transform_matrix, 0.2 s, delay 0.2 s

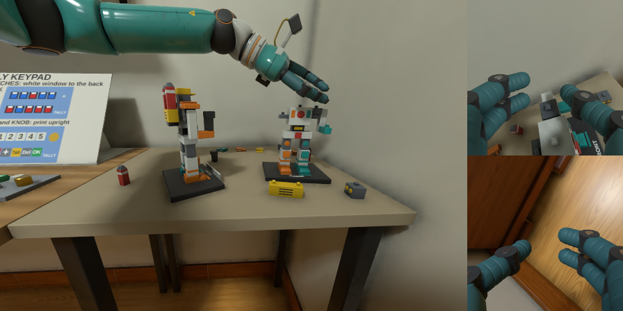R -127 -243 275, -62 -1 -78, 52 74 -42, 25, tips 0 -22 145, 12 21 147, -12 21 147. L 572 -48 966, 15 -85 -50, -94 3 -33, 28, tips 0 23 146, 12 -22 146, -12 -22 147. Base. Head 16 17. Camera 183 26 939, 92 27 -29, 28 -96 0
right matrix: -0.584 0.519 -0.624 -0.127 0.669 0.743 -0.008 -0.243 0.460 -0.422 -0.781 0.275; gripper: 0.025; thumb: 0.000 -0.022 0.145; index: 0.012 0.021 0.147; middle: -0.012 0.021 0.147
left matrix: -0.302 -0.942 0.148 0.572 -0.519 0.032 -0.854 -0.048 0.800 -0.335 -0.499 0.966; gripper: 0.028; thumb: 0.000 0.023 0.146; index: 0.012 -0.022 0.146; middle: -0.012 -0.022 0.147
base: 0.000 0.000 0.000
head: 0.283 0.299

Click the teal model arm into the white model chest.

right matrix: -0.584 0.519 -0.625 -0.127 0.669 0.743 -0.008 -0.243 0.460 -0.422 -0.781 0.275; gripper: 0.026; thumb: 0.000 -0.021 0.146
left matrix: -0.301 -0.942 0.148 0.564 -0.519 0.032 -0.854 -0.048 0.800 -0.334 -0.499 0.966; thumb: 0.000 0.024 0.146
head: 0.282 0.300
